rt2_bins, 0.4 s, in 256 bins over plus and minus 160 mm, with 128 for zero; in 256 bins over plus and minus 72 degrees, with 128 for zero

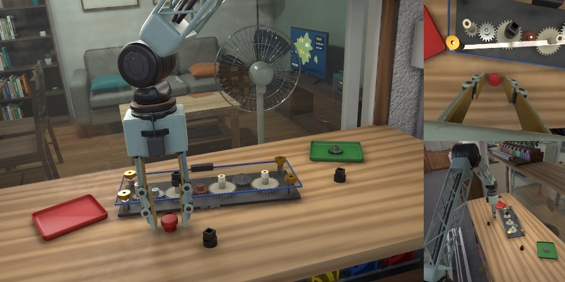R 529 717 35, 0 0 -100, -19 -98 0, 56. Base. Camera -227 786 495, 91 -22 -36, -26 -96 -7

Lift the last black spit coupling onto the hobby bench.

0 153 119 178 128 128 128 186 128 128 128
